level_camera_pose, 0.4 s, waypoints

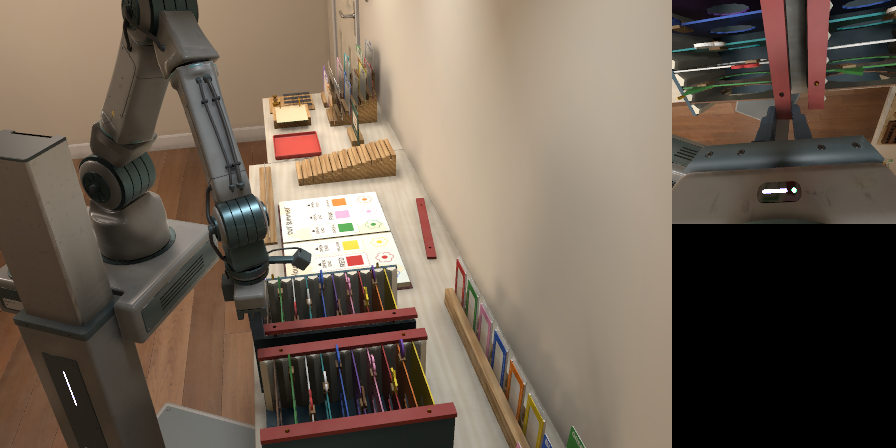R -169 691 815, -1 99 10, 10 10 -99, 21. Base. Camera 847, -3 52 85, 100 5 0
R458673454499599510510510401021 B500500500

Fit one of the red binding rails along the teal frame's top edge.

R458674454499599510510510401000
